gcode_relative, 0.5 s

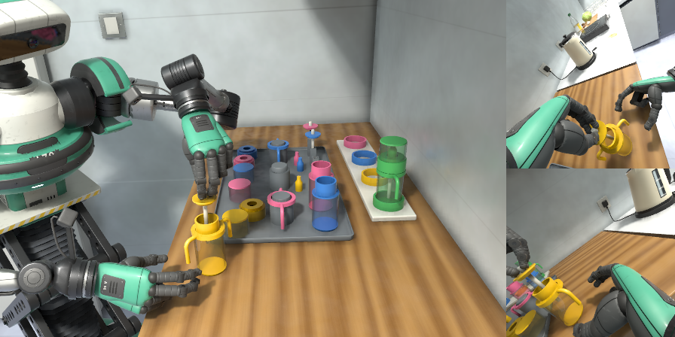R 546 29 51, -2 94 -34, 100 2 0, 74, tips 15 2 124, 24 91 125, 6 91 125, -10 40 66, -21 39 60. L 539 115 172, 2 -3 -100, -93 37 -3, 3, tips 15 -39 124, 23 -57 125, 6 -56 125, -10 -41 61, -21 -40 56. Base. Camera 1083 -321 516, -63 66 -41, 74 67 -5

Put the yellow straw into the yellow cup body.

T1 G91 G1 X0.0 Y0.0 Z0.0 A0.0 B0.0 C0.0 S73.8
T2 G91 G1 X0.4 Y0.1 Z-36.1 A0.0 B0.0 C0.0 S0.0
T2 M100 (thumb) -0.9 2.0 0.0
T2 M100 (index) 0.9 -1.3 1.1
T2 M100 (middle) 0.0 1.1 -1.1
T2 M100 (ring) 0.0 1.0 1.8
